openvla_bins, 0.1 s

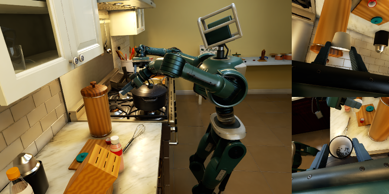R -34 -156 1264, -1 84 -54, -100 3 6, 57. L -124 -33 1094, -78 60 19, 8 39 -92, 46. Base. Camera 1565, -6 -92 -38

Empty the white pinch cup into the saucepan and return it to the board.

128 128 128 128 128 128 121 128 128 128 128 128 128 96 125 118 122
